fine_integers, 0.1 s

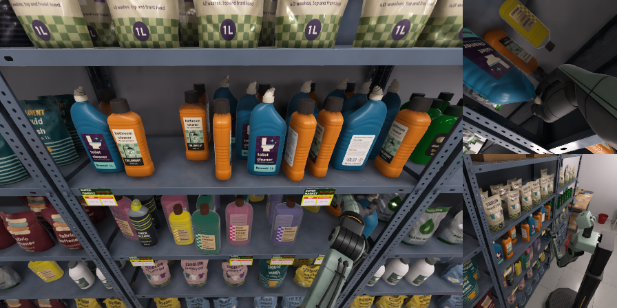R 602 -503 1031, 27 -96 4, 96 27 0, 18, tips 23 40 147, 31 81 150, 8 74 149, -13 50 69. Base. Head 0 31. Camera 122 -2 1512, 85 0 -52, 0 -100 0
60204,-50262,103078,9821,12989,-10228,1822,2273,3982,14735,3067,8055,14959,768,7373,14893,-1340,5049,6860,0,0,0,-3,5495

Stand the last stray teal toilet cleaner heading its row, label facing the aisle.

58777,-50068,103801,9726,12982,-10038,311,2105,6281,13831,2908,6899,14644,708,6164,14346,-1340,5134,6701,4,0,3,-5,5496
